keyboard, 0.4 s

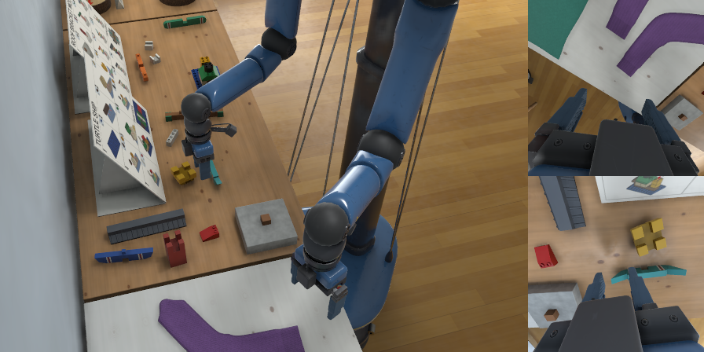R -151 1163 1120, 1 100 1, -38 0 93, 41. L 122 996 617, 0 100 0, -64 0 77, 94. Base. Camera 1258, 1 73 69, 100 -2 0

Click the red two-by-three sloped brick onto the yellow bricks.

R> d19 f6 s89 j1
